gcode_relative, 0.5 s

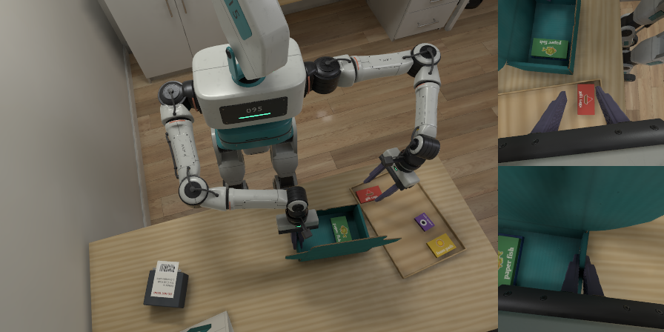R 496 83 36, 33 0 -94, 0 -100 0, 9. L 359 379 100, 8 -33 -94, -97 -24 0, 63. Base. Camera 709 -34 1174, -43 -1 -90, 14 99 -7

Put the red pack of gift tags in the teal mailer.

T1 G91 G1 X0.0 Y0.0 Z0.0 A0.0 B0.0 C0.0 S0.4
T2 G91 G1 X-9.5 Y9.9 Z-21.8 A-0.4 B-0.1 C-6.3 S63.5
